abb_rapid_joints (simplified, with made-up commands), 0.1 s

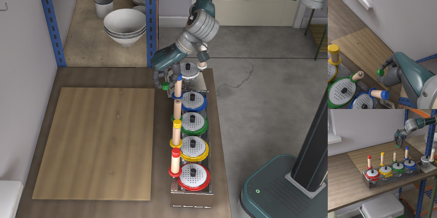R joints 97 66 -101 110 54 -77 80, 560 -304 210, 0 -1 -100, 86 -51 0, 8, tips 15 31 124, 16 62 125, 7 45 63, -10 43 56, -22 42 51. Torso joints 775. Base. Camera 1140 371 1047, -44 -52 -73, -77 64 1
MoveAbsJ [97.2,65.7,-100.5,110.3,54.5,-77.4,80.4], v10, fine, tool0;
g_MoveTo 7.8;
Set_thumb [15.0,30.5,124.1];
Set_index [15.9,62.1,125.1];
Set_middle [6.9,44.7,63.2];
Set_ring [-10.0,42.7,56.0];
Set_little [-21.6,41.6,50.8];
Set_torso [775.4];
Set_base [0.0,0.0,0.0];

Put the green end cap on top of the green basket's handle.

MoveAbsJ [100.2,63.7,-102.0,112.8,56.5,-76.3,78.3], v300, fine, tool0;
g_MoveTo 0.0;
Set_thumb [17.5,47.6,119.0];
Set_index [17.6,46.3,120.3];
Set_ring [-10.1,43.2,55.8];
Set_little [-21.0,40.7,51.4];
Set_torso [774.0];
Set_base [0.0,-0.1,0.0];
